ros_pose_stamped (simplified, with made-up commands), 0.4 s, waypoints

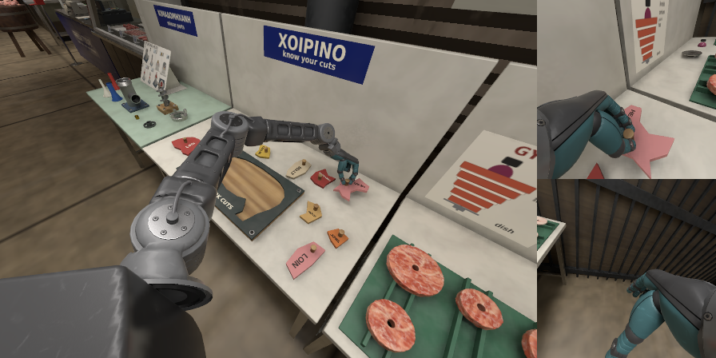R 361 -389 247, 15 12 -98, 21 -97 -9, 96, tips 15 -12 123, 21 106 124, 4 106 125, -13 107 122. L 549 592 68, 4 -42 -90, -100 -9 0, 9, tips 15 -32 124, 24 -56 126, 6 -56 125, -10 -43 56. Base. Head 83 46. Camera 170 80 654, 8 69 -72, 99 -12 0
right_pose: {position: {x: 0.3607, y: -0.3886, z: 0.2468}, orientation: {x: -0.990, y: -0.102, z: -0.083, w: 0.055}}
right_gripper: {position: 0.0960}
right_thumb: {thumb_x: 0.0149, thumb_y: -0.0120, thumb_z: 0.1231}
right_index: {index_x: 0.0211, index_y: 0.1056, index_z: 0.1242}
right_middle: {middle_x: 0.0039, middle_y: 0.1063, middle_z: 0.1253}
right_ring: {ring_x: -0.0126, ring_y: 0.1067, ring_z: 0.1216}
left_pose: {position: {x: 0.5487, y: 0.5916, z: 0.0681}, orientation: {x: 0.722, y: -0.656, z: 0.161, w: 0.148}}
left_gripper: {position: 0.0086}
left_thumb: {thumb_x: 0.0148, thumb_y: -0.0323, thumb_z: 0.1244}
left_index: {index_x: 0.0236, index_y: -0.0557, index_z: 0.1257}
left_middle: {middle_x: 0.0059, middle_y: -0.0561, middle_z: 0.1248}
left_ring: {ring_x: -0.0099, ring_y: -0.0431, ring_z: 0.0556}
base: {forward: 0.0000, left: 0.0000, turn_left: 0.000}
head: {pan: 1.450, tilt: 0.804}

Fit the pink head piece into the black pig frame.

right_pose: {position: {x: 0.3604, y: -0.3883, z: 0.2467}, orientation: {x: -0.990, y: -0.102, z: -0.083, w: 0.055}}
left_pose: {position: {x: 0.4667, y: 0.6334, z: 0.0930}, orientation: {x: 0.860, y: -0.464, z: 0.186, w: 0.105}}
left_gripper: {position: 0.0000}
left_thumb: {thumb_x: 0.0167, thumb_y: -0.0450, thumb_z: 0.1206}
left_index: {index_x: 0.0220, index_y: -0.0479, index_z: 0.1228}
left_middle: {middle_x: 0.0055, middle_y: -0.0512, middle_z: 0.1221}
left_ring: {ring_x: -0.0099, ring_y: -0.0432, ring_z: 0.0556}
base: {forward: 0.0000, left: 0.0001, turn_left: 0.000}
head: {pan: 1.448, tilt: 0.805}
